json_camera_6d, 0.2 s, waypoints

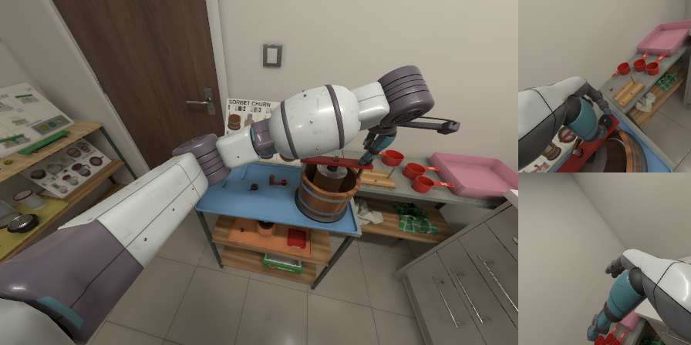R 670 0 170, -13 -52 84, 94 -35 -7, 119, tips 21 -14 152, 30 130 154, 6 130 155. L 347 -46 552, 0 72 69, -49 60 -63, 6, tips 9 -41 153, 34 -78 155, 9 -55 88. Base. Head 10 43. Camera 588, 0 -73 -68
{"right": {"position": [0.670, 0.000, 0.170], "rotation": [-0.328, -0.778, -0.535, 0.936, -0.346, -0.070], "gripper": 0.119, "thumb": [0.021, -0.014, 0.152], "index": [0.030, 0.130, 0.154], "middle": [0.006, 0.130, 0.155]}, "left": {"position": [0.347, -0.046, 0.552], "rotation": [0.872, 0.336, -0.357, -0.490, 0.603, -0.629], "gripper": 0.006, "thumb": [0.009, -0.041, 0.153], "index": [0.034, -0.078, 0.155], "middle": [0.009, -0.055, 0.088]}, "base": [0.000, 0.000, 0.000], "head": [0.171, 0.748]}

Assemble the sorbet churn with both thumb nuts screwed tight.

{"right": {"position": [0.671, -0.001, 0.170], "rotation": [-0.329, -0.780, -0.533, 0.935, -0.347, -0.070], "gripper": 0.119, "thumb": [0.021, -0.014, 0.152], "index": [0.030, 0.130, 0.154], "middle": [0.006, 0.130, 0.155]}, "left": {"position": [0.347, -0.047, 0.552], "rotation": [0.871, 0.337, -0.357, -0.491, 0.602, -0.630], "gripper": 0.000, "thumb": [0.013, -0.061, 0.150], "index": [0.033, -0.060, 0.150], "middle": [0.009, -0.055, 0.087]}, "base": [0.001, 0.001, 0.000], "head": [0.171, 0.748]}
